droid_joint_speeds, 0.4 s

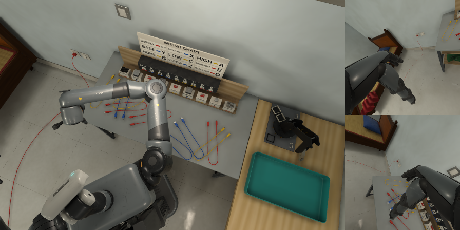R joints 85 46 -60 107 -119 92 -105, 506 22 1192, 0 0 -100, 100 0 0, 96, tips 17 -13 122, 29 106 123, 6 107 125, -18 107 121. L joints -11 54 43 137 68 -99 17, 405 440 1211, 0 0 -100, -100 0 0, 96, tips 17 13 122, 29 -106 123, 6 -107 125, -18 -107 121. Torso joints 771. Base. Camera -11 -232 2108, 30 -15 -94, -45 -89 0

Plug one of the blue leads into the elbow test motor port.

[0.00, 0.00, 0.00, 0.00, 0.00, 0.00, 0.00, 0.00, 0.000, 0.000, 0.000, 0.000, 0.000, 0.000, 0.000, 0.000, 0.000, 0.000, 0.000, 0.000, 0.00, 0.00, 0.00, 0.00, 0.00, 0.00, 0.00, 0.00, 0.000, 0.000, 0.000, 0.000, 0.000, 0.000, 0.000, 0.000, 0.000, 0.000, 0.000, 0.000, 0.000, 0.064, -0.008, -0.635]
